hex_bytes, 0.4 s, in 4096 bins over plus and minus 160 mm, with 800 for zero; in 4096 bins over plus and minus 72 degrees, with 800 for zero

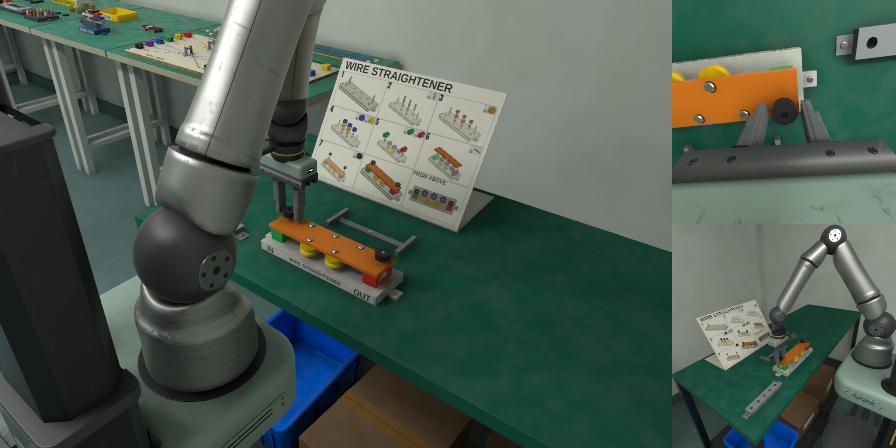R -86 552 914, 0 100 0, -77 0 64, 38. Base. Camera 627, 1 54 84, 100 -1 0

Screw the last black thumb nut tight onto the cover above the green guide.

7FE7FC7F98058053F2A75800800800
